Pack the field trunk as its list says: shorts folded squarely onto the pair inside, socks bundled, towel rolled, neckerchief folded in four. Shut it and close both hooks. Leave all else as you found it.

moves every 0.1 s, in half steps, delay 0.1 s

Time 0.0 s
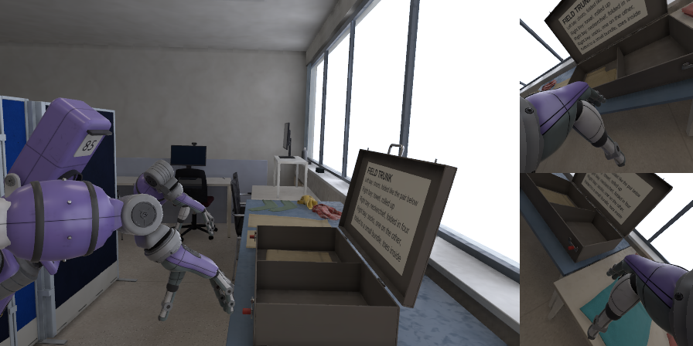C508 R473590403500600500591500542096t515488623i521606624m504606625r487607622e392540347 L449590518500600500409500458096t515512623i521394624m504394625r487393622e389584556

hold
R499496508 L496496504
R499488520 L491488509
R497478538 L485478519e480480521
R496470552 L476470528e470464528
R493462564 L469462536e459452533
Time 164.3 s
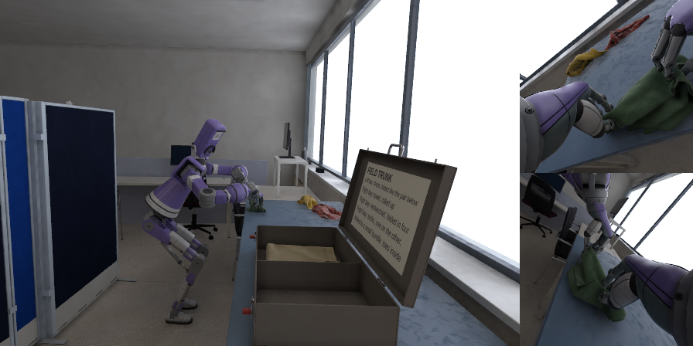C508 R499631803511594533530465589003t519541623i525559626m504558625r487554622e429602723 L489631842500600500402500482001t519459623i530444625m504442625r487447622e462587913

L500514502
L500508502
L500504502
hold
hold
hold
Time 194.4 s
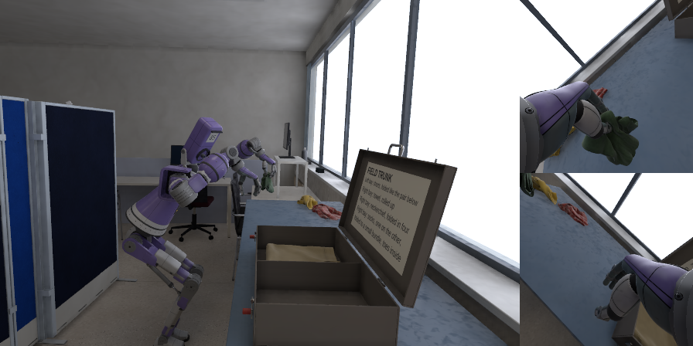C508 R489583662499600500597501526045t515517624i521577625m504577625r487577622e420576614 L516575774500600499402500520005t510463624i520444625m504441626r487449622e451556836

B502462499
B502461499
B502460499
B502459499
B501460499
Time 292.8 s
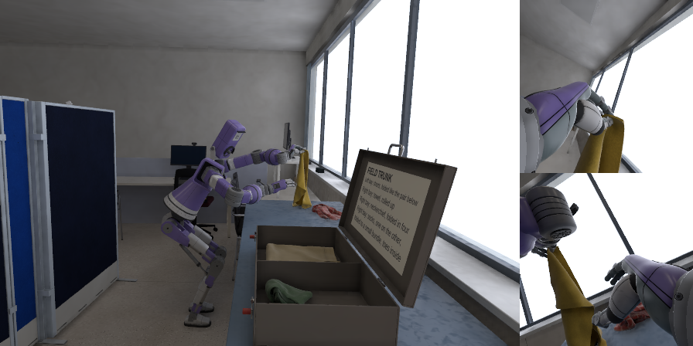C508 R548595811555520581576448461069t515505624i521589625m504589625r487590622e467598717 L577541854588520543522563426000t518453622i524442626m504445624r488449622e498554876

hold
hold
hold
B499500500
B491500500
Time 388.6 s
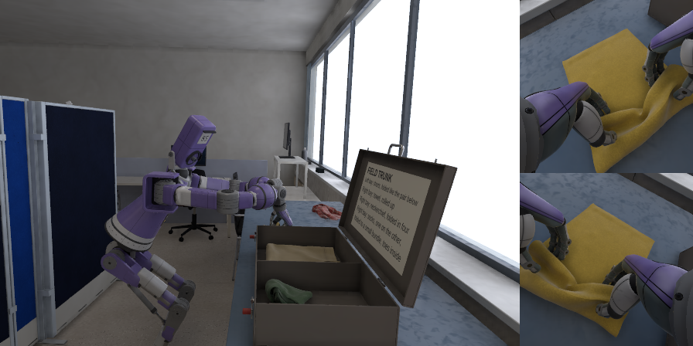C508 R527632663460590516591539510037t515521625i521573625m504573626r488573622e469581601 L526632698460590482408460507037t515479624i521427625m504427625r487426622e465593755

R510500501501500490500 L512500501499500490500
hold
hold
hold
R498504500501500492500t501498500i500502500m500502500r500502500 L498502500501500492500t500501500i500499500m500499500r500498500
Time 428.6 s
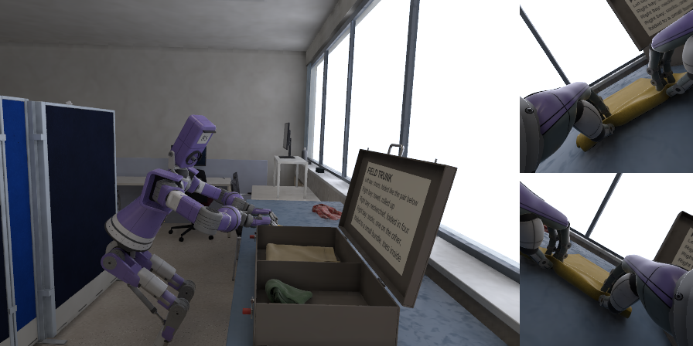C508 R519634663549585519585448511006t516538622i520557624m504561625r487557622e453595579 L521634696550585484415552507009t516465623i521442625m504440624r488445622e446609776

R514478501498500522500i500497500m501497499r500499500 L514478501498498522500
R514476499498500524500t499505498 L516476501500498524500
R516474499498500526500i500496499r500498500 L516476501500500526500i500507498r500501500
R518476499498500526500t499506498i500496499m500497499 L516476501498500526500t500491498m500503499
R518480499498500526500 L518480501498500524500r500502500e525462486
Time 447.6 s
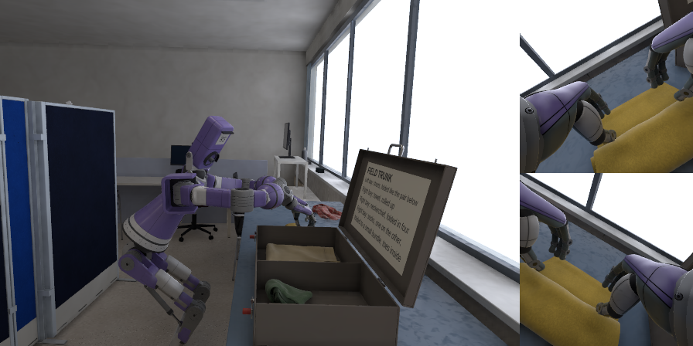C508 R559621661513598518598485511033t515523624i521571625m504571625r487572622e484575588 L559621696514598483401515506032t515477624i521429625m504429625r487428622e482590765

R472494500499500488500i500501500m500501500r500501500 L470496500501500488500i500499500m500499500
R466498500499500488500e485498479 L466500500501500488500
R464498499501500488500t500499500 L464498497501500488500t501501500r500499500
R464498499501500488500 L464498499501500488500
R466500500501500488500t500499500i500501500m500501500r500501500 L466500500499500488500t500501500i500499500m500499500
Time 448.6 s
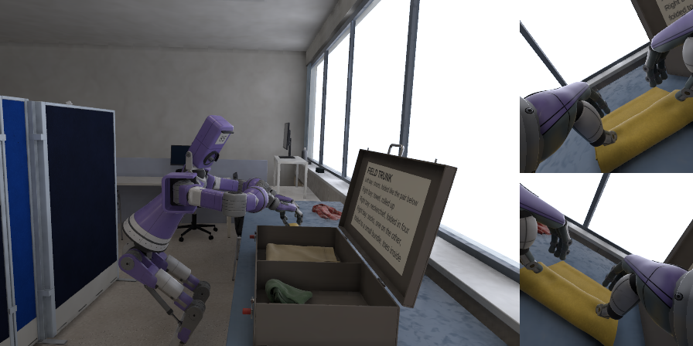C508 R544618661533593518593465510037t515521624i521573625m504573625r487574622e478578579 L545618695535592484407536506037t515479624i521427625m504427625r487427622e475594774

hold
L498500500
R496500500 L496500500 B501500500
R490500499 L492500501 B504500500
R486502501 L486502501 B507500500
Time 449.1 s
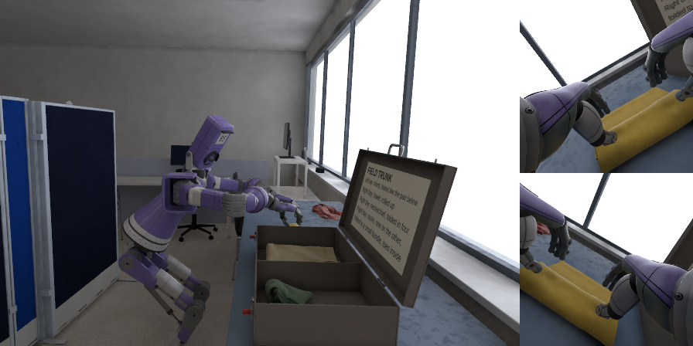C508 R544618661533593518593465511037t515521624i521573625m504573625r487574622e478578579 L544618695534592484407536506037t515479624i521427625m504427625r487427622e475594774

R482502501 L482502501 B510499500
R478500500 L478500500e495494510 B512499500
R474500498e494494494 L474500500 B513499500
R472500502 L470500500 B514499500
R470500502 L470500502 B515499500
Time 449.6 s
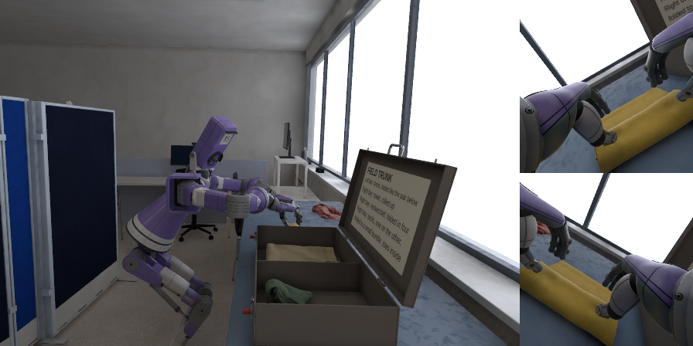C508 R544618661533593518593465510037t515521624i521573625m504573625r487574622e482578577 L544618695535592484407536506037t515479624i521427625m504427625r487427622e479594776

R470502500 L470500502 B515499500
R472500500 L474502500 B514500500
R472498502 L472500500 B513500500
R478500502 L478500500 B511499500
R482502501 L482500501 B509499500
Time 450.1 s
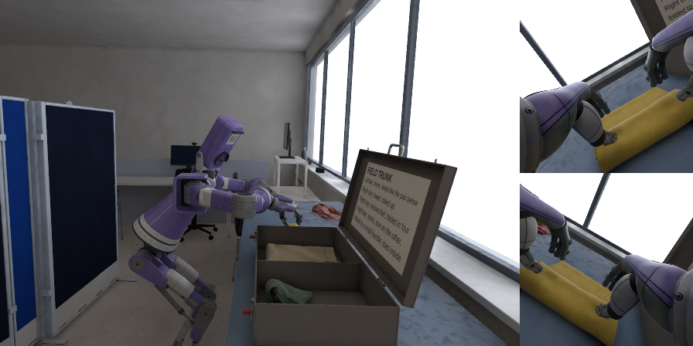C508 R544618661533593518593465510037t515521624i521573625m504573625r487574622e488578575 L544618696535592484407536506037t515479624i521427625m504427625r487427622e484595778

R486500499 L486500499 B507499500
hold
hold
R498500500
hold
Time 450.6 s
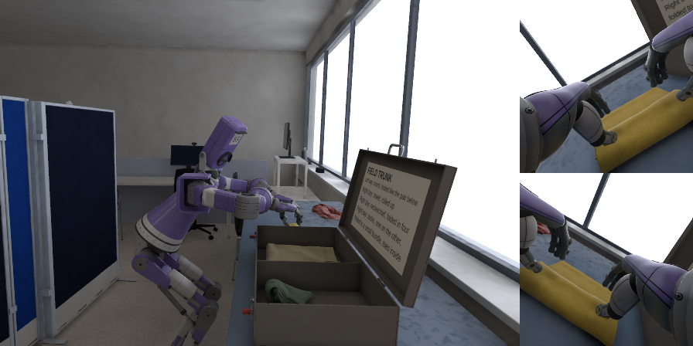C508 R544618661533593518593465511037t515521624i521573625m504573625r487574622e491579575 L545618695534592484407536506037t515479624i521427625m504427625r487427622e487595778

L500500500
hold
hold
R500508502500500504500t500498500i500502500m500502500r500502500 L498508502500500504500t500502500i500498500m500498500r501498500
R498516504499500510500t500497500i500503500m500503500r500503500 L496516502499500508500t500503500i500497500m500497500r501497500
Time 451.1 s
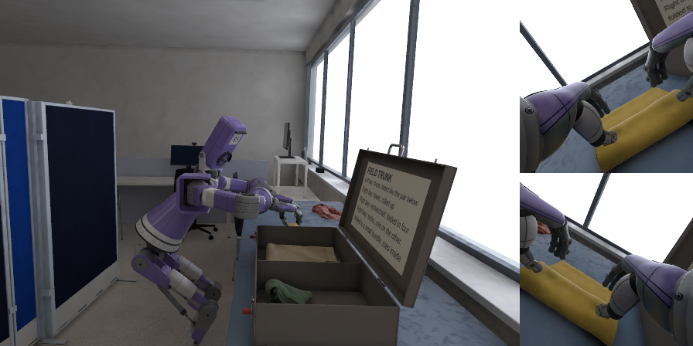C508 R544618661533593518593465511037t515521624i521573625m504573625r487574622e490579575 L544618695534593484407535506037t515479624i521427625m504427625r487427622e486595778

R498520504499500510500t500496500i500504500m500503500r500503500 L496520502499500508500t500503500i500497500r500496500
R496520502499500508500i500502500 L494520502499500508500t500503500m500498500
R496522500500500506500t500497500i500503500m500503500r500503500 L494520502499500508500t500503500i500497500m500497500r500497500
R496520500500500506500 L494520500499500508500i500498500
R496520500500500504500t500497500i500503500m500504500r500504500 L494520500502500506500t500504500i500496500m500497500r500497500
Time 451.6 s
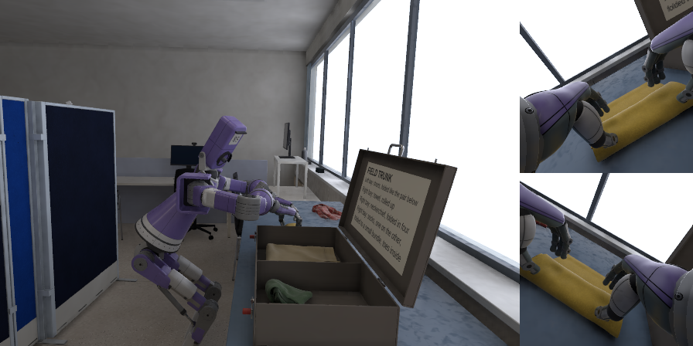C508 R543624661526595518595472511046t515516624i521577625m504577626r487578622e491580576 L543624696527595483404528506046t515483624i521423625m504422625r487422622e486596778

R496520500500500504500t500497500 L494520500502500504500r500497500
R496522500500500496500 L496522500500500496500i500498500
R496522500501500488500 L496522500499500488500
R496522500501500484500 L496522500499500486500
R498522500501500484500i500501500e496520498 L496522500501500484500m500499500
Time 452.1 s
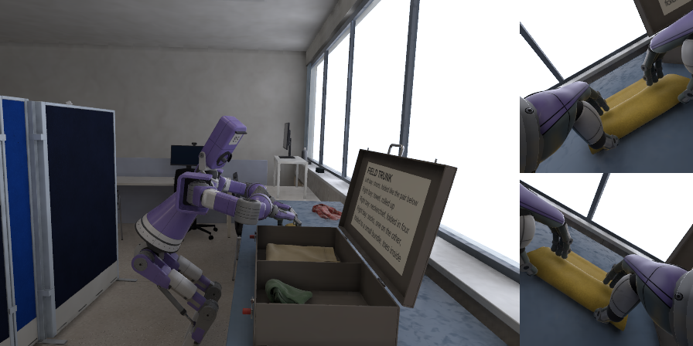C508 R542629661529594518594469511052t515513624i521580625m504581626r487581622e491584576 L541629696530594483405531506052t515487624i521420625m504420625r488419622e484600778

R498524500501500484500 L498522500501500484500
R496522500501500486500t500501500i499500500m500499500r500498500 L498522500501500484500t500499500m500501500r500502500
R496514500501500490500t501506500i499497500m500498500r500494500 L498516500t501494500i500503500m501502500
R496516498t500502500i500498500m500497500r500498500 Lt500498500i500502500r500502500
R502500500500500500500t500502500m500499500r500495500 L502498498t500498500r500506500
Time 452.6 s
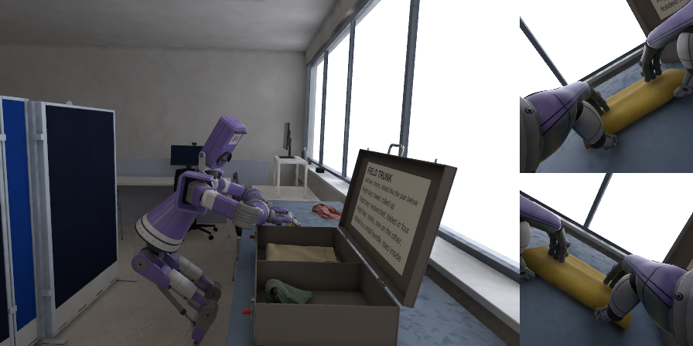C508 R542632662540590519590458510048t515516624i521579625m504579626r487577622e490589575 L541634696540590484409542506048t515484624i521421625m504421626r488421622e481605779

Rt500506499i500496499m500497499r500496500 Lt500494500i500504500m500503500r500507500
Rt500508499i500495499r500500499 Lt500492499m500503499
Rm500497499r500502500 Li500505499m500503499
Rt500505500i500497500m500497500 Lt500494499i500505499m500504499r500503500
R502502500500500502500t500500501i500498501m500497501r500495500 L504498500500500502500t500499501i500504500m500504501r500505500
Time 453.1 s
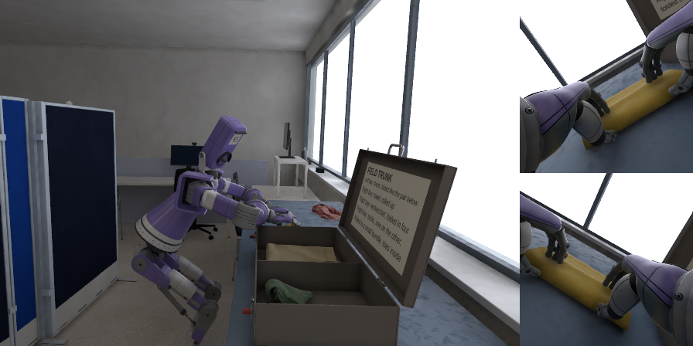C508 R542631661540590519590457510036t515524623i521574624m504576625r487576622e490589575 L541633695540590484409542506036t515476623i521426625m504425625r488428622e481605779

R506498500500500504500t500501501i500498501m500496501r500495500 L506494500500500506500t500499501i500503501r500506500
R510492501499500508500t500502501i500497501m500496501r500495500 L510490501499500510500t500499501i500503501m500504501r500506500
R512488499499500514500t500503500i500495500m500495500r500495500 L514484501499500512500t500497500i500504500m500505500r500506500
R514486499499500518500t500504500i500495500m500494500r500495500 L516480501499500516500t500496500i500506500m500506500r500506500
R518484501499500520500t500504500i500494500m500494500r500495500 L520478501499500518500t500496500i500506500m500506500r500506500
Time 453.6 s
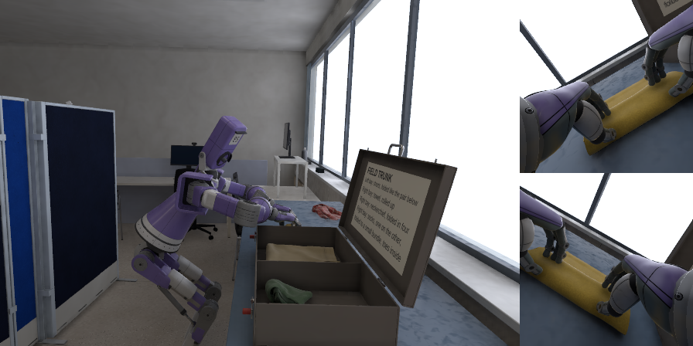C508 R544630661533593518593465510028t515526624i521569626m504569626r487570622e491586576 L543631696533593484406534506027t515474624i521432625m504431626r488436622e483603778

R520482501499498520500t500504500i500495500m500494500r500495500 L522478502501500520500t500496500i500505500m500506500r500506500
R520484499499498520500t500504500i500494500m500494500r500495500 L524480500501500520500t500496500i500506500m500506500r500506500
R522484500500500522500t500504500i500494500m500494500r500495500e511468513 L524482500498500522500t500496500i500506500m500506500r500506500
R524486500500500524500t500504500i500494500m500494500r500495500 L526484500498500524500t500496500i500506500m500506500r500506499
R524490500498500524500t500504500i500494500m500494500r500495500 L526488502500500524500t500496500i500506500m500506500
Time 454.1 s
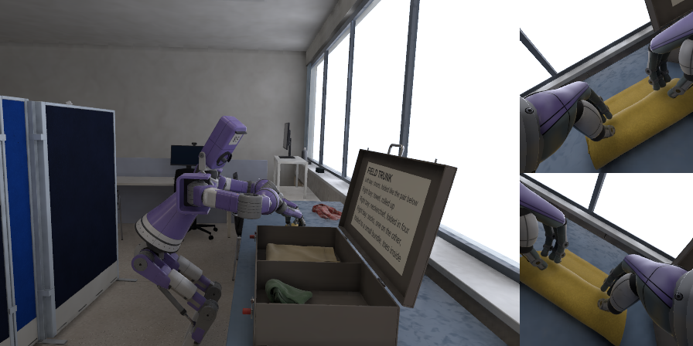C508 R549626662514597518598484511013t515532624i521560626m504560626r487562622e493579578 L548626696515597483401516506012t515468624i521441626m504441626r488446622e488596775

R528490500498500526500t500504500i500494500m500494500r500495500 L528490500500500524500t500496500i500506500m500506500e524474480
R528490500500500526500t500505500i500494500m500494500r500495500 L528490500498500524500t499495500i500506500m500506500r500501500
R528490500500500524500t500505500i500495499m500495499r500494500 L530490500498500526500t499495500
R530494500498500524500t499505500r500494500 L532492500500500526500t500495500
R532496500498500524500t499505500 L532496500500500524500t500495500
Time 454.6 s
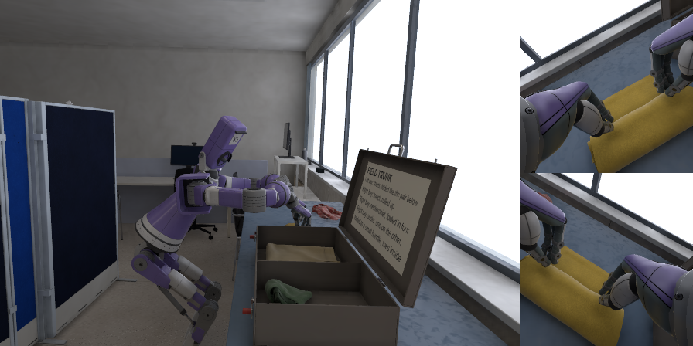C508 R555624661491598517599507511000t515539625i521552625m504551625r487554622e497574583 L555623696491598482400492506000t515461625i521449626m504449626r488449621e494591770

R532500500498500524500t500503499i500498500m500499500 L532500500498500522500t501496499i500503499m500502499
R532502500498500524500t501507497i500494498m500498499 L532502500498500524500t501494498i500505498
R532504500500500524500t501511495i499492497m501497498 L534504500500500524500t500498499i500503499m500501499
R532506498500502522500t501509497m501498499 L534506500500500522500t500497499
R530508498498502522500t501503499i499497499m500499500 L532508500500500522500t501496499i499503499
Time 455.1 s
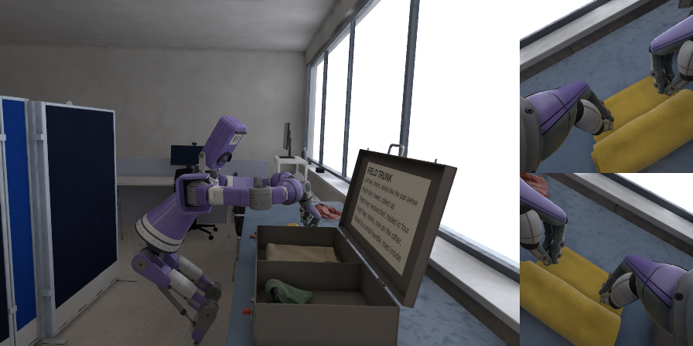C508 R563624661469594517595530511000t515542624i521551625m504549624r487550622e503574593 L563623696469593482405470507000t515459624i522449626m504450625r488449621e501588759

R528508500498500522500 L528508500500500522500
R528510502498500522500i500497499 L528508500498498522500
R526514500499500518500i500497499 L528514500499498518500
R524518500499500516500t500503499 L526518500501500514500
R522518500499500514500 L522518500501500512500
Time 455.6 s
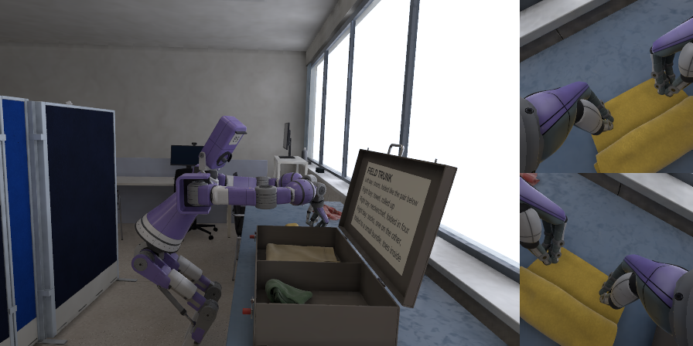C508 R569626661451586516587547511000t515541624i521551625m504549625r487550622e509576607 L570626696452586481412452506000t515459624i521449626m504450625r488449621e507585745

R516516501499500510500 L516514501501500510500
R510512501499500508500 L510512501499500508500
R506508500t501503499 L506508500500500506500
R504502500500500502500
hold
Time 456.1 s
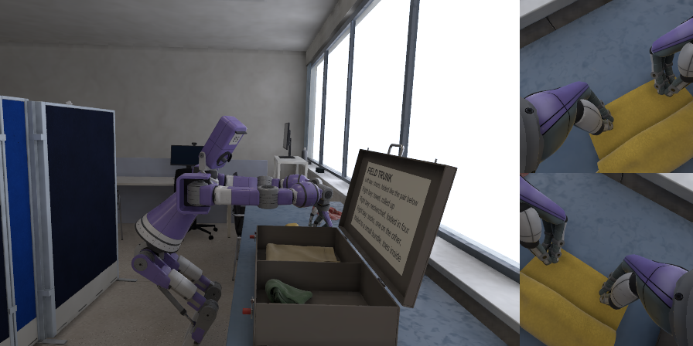C508 R572629661444582516583554511000t515541624i521551625m504549625r487550622e511578618 L573629696445581481417445507000t515459624i521449626m504450625r488449621e509583732

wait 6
Rt501504499
hold
hold
hold
Lt500497499i500503499
Rt501503499
hold
hold
hold
Lt501496499
hold
hold
Lt501497499
hold
hold
hold
Lt501496499
hold
hold
Lt501497499
hold
hold
Lt501496499
hold
R498498500498500498500t500502499i500498499m500501500r500501500 L500498500500500498500t501497499i499502499r500499500
R492494499498500494500t500496500i500505501m500508501r500507500 L492494501498500494500t500504500i500493501m499494501r500493501
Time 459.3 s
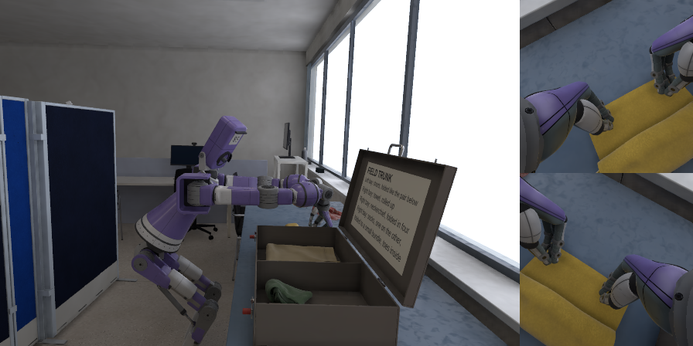C508 R572629662444582516583555511000t515541624i521551625m504549625r487550622e511578619 L573629696445581481417445507000t515459624i521449626m504450625r488449621e509582732

R482486501497502488500t500487501i501514501m500512501r500511500e490484447 L482488501499500488500t500513500i500486500m500489500r500489500
R472480500495502482500t500484501i501518501m500514500r500514500e481474428 L470482504497500480500t500516500i500483500m500486500r500487500
R462474501496502476500i500515500m500514500e479474424 L462476503496500476500t500513500i500487499m500487500
R458472503496502472500i499507499r500509500e475476428 L456472503496502472500m500491500r500491500e467510592
R456472503494502471500t500502500i499498499m500501500r500501500 L456474501496502470500t501500500i500501500m500498500r500498500e466508580
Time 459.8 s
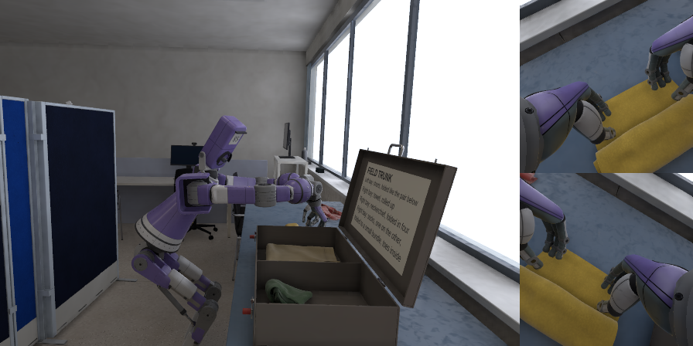C508 R566625662459590514591541508027t514525625i522569626m504566625r487565622e508573605 L567625696459589480409460508026t515474624i521432626m504434625r488435622e505586749

R454476503494502471500t501498499i500501499m500503500r500505500 L454476503494502469500t500504500i500497500m500495500r500494500e462508575
R454484505494502471500t500492500i500508500m500508500r500509500 L454484503494502469500t500509500i500491500m500490500r500490500
R452496505494502469500t500487500i500513500m500513500r500512500 L452496503496502470500t500512500i500488500m500487500r500488500
R452504505494502469500r500510500 L450504502496502470500r500491500
R454510503494502471500 L452510503494502469500t500505500
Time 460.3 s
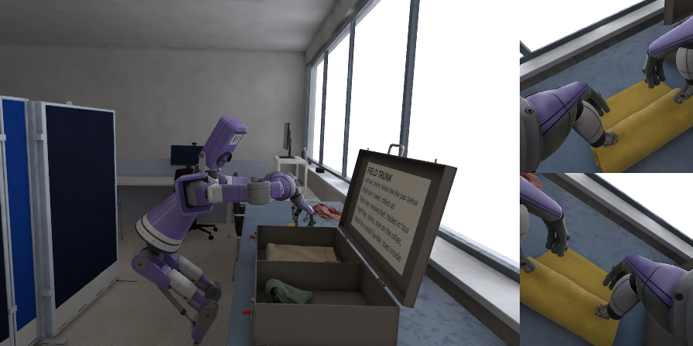C508 R555621662486599509599514504046t515517625i521578625m504577625r487577622e502568591 L556621697486596477401488510047t515484624i521422626m504422625r488422622e495589769

R456512503494502471500 L454512503494500469500
R462512503496500476500e493498489 L460512501496500476500
R468510504495500480500e496498494 L466512502497502480500
R478506502497502486500 L478508502499502486500
R486510501499500490500 L486510501499500490500
